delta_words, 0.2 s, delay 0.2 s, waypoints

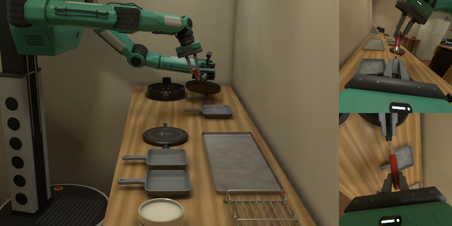R 118 421 1931, 29 95 -14, 95 -30 -8, 20. L 149 485 2039, -26 4 -97, -97 0 26, 16. Base. Camera 617, 0 31 95, 100 -1 0

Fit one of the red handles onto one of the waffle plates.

R right 1 down 3 away 5 tipaway 0 close 20 L up 2 tipaway 0 close 16 B500500500
